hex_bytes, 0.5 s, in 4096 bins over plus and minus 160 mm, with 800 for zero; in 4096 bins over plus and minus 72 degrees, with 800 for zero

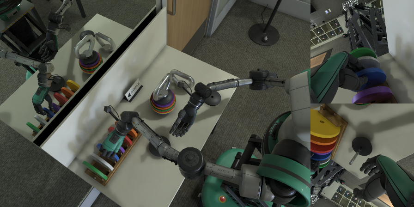R 44 1050 451, -59 0 -80, -7 100 5, 50, tips 15 15 124, 21 79 125, 4 80 125, -12 80 122, -27 82 109. L -271 1110 387, -34 94 1, 48 17 86, 8, tips 15 -39 124, 20 -61 125, 4 -62 125, -12 -63 121, -28 -63 109. Base. Camera 1240, -3 87 49, 100 4 0

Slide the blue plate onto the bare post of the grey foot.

9596D98F3B1A8FB7E17BE80080080080080080080080080080080080080080080094E7493827F47FE811FFF800800800800800800800800800800800800800800800800800800
